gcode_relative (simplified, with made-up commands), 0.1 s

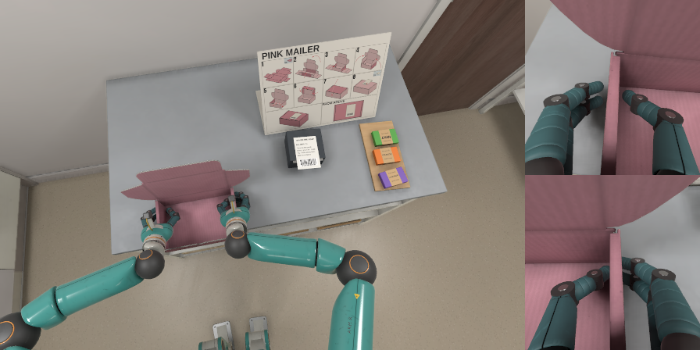R 586 -109 888, 71 1 -71, 3 -100 2, 3, tips 0 -8 142, 12 13 145, -12 12 145. L 579 122 896, 72 3 -70, 4 -100 0, 25, tips 0 22 145, 12 -20 147, -12 -20 147. Base. Camera 341 -154 1852, 30 -7 -95, -18 -98 1

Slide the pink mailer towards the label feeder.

T1 G91 G1 X0.0 Y0.0 Z0.0 A0.0 B0.0 C0.0 S0.0
T1 M100 (thumb) 0.0 -2.1 1.0
T1 M100 (index) 0.0 2.0 1.0
T1 M100 (middle) 0.0 1.0 1.0
T2 G91 G1 X0.4 Y0.1 Z-0.1 A0.0 B0.0 C0.0 S19.8
T2 M100 (thumb) 0.0 4.7 1.0
T2 M100 (index) 0.0 -3.5 1.0
T2 M100 (middle) 0.0 -3.4 1.0
